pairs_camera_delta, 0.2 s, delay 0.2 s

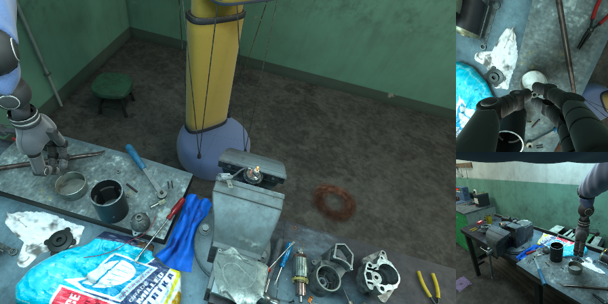R -493 40 772, -12 63 77, 2 -77 64, 0, tips 0 -12 176, 15 9 178, -15 8 177. Camera 861, 13 -63 -76

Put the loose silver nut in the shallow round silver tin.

position x=-24 y=+27 z=+34 rotation rx=-0.2 ry=-1.3 rz=-0.9 thumb thumb_x=+0 thumb_y=+4 thumb_z=-2 index index_x=+0 index_y=-3 index_z=-1 middle middle_x=+0 middle_y=-2 middle_z=-1
